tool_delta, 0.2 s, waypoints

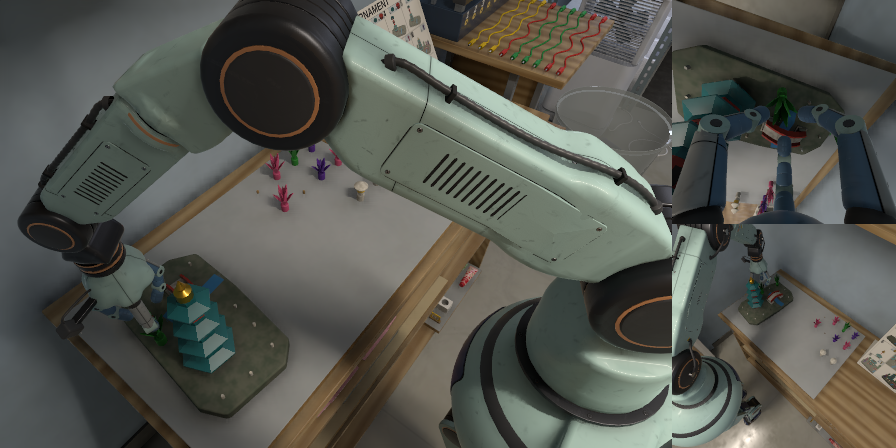R -305 633 372, 2 100 6, -61 -3 79, 39, tips 0 -27 146, 24 13 146, -24 14 147. Base. Camera 1516, 0 75 66, 100 0 0

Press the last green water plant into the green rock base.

R449580435498498513503t500499500i502501500m499500500 B500500500
